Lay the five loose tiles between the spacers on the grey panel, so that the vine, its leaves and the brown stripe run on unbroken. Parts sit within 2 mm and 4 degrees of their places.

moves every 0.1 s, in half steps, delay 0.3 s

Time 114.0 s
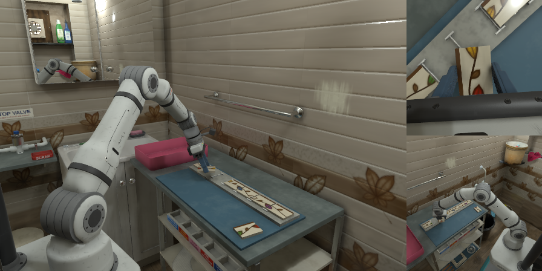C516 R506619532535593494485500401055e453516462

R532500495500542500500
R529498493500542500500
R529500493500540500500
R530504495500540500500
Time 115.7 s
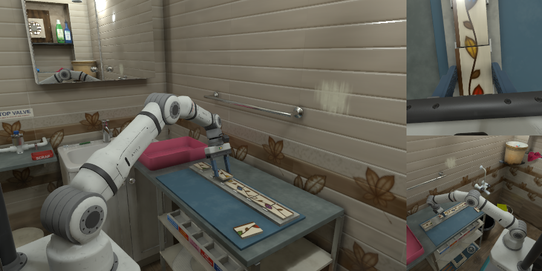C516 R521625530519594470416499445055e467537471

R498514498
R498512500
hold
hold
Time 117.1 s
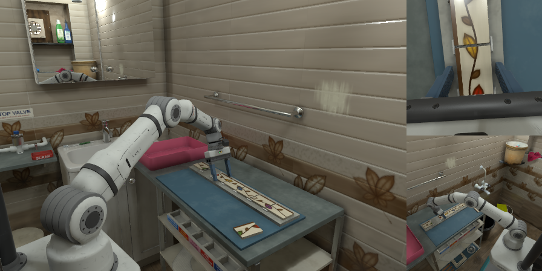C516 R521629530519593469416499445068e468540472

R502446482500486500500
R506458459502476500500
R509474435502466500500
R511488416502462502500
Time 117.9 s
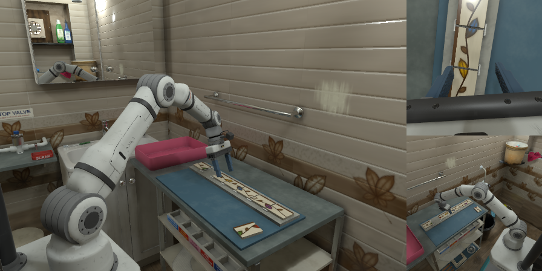C516 R523618515525594477433499425068e465522460

R512500404500460502500
R512500404500460502500
R512500406500462502500
R512500404500462502500
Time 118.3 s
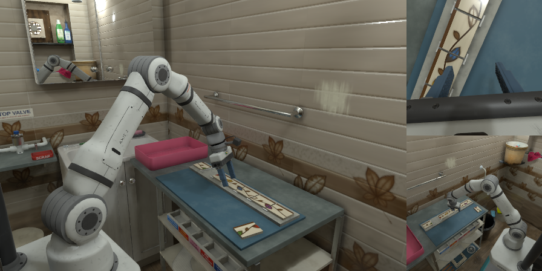C516 R526618493530595487460500408068e463506443

R512500404500462502500
R512500404498460502500
R514500404498460502500
R514502404498462502500
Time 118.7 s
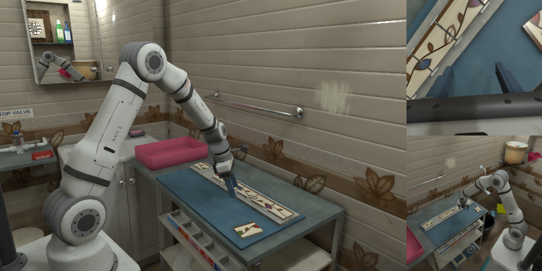C516 R528618476531595495483500401068e462500432

R512508404498462502500
R510518410498460502500
R511526418498460502500
R509528437498464502500
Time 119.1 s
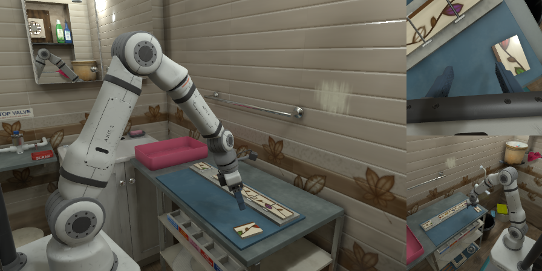C516 R531619454529596504514500401068e461494417

R505522457498472502500
R504512477498482500500
R501504490
hold
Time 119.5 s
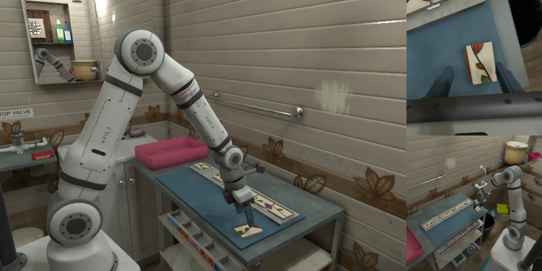C516 R533624441526596511538501407068e465494411

R500498500500498500500
hold
R500500500500500500500
R500506500
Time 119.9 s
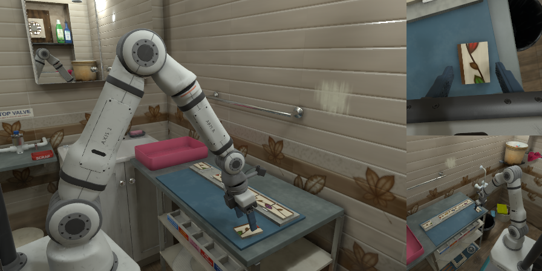C516 R533624440525596512541500409068e465494411

R504518502498500502500
R506528503
R508532503
R506528503
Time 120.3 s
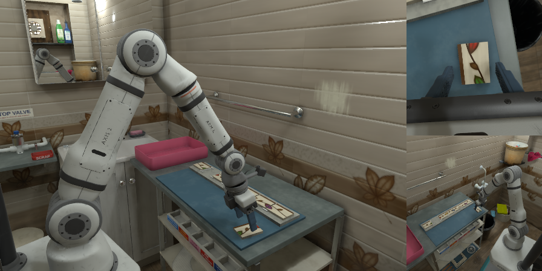C516 R533626440525596511541500409068e466495411

R506518501
R504510502
hold
hold
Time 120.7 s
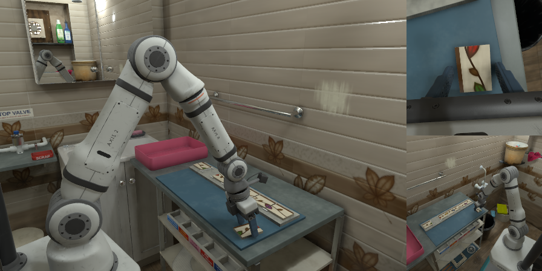C516 R534631440524596511541500409068e471497413

R500500500500500500479
hold
hold
hold
hold
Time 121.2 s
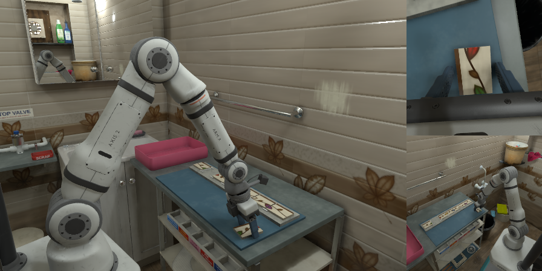C516 R535632440524596511541500409067e472498413

hold
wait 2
R498478500
R498456502500502500500
R496440515500510500500
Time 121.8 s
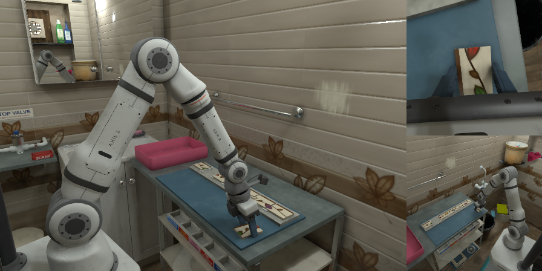C516 R535632440524596511541500409055e472498413

R491442531500520500500
R485456564500528500500
R480470589502534500500
R476486607502538500500
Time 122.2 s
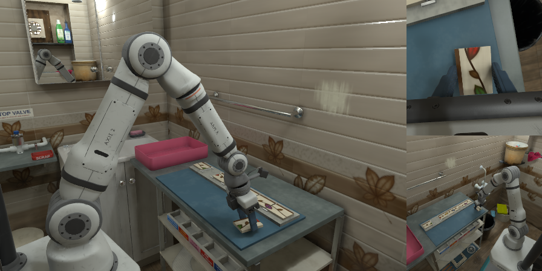C516 R534625441525596510539500408055e467495412

R476494611502540500500
R474498614502540500500
R474500614502540500500
R474500614502540500500
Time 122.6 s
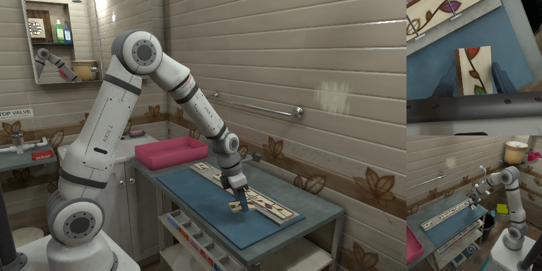C516 R530618460527596503514499401055e461495422

R474500612502540500500
R472498612502540502500
R472498612502540502500
R474500614500540500500
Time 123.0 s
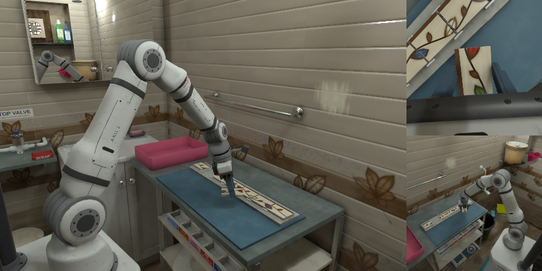C516 R526618480527596496489499401055e461499432

R474500612500540500500
R474500612502538500500
R474500612502538500500
R474506612502538500500
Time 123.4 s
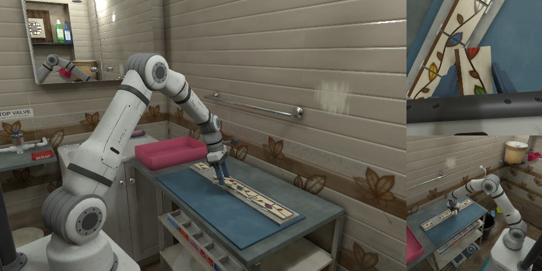C516 R519618506524596488458499409055e462511451

R476514609500538500500
R479524601500540500500
R481530587502538500500
R485526562502530500500
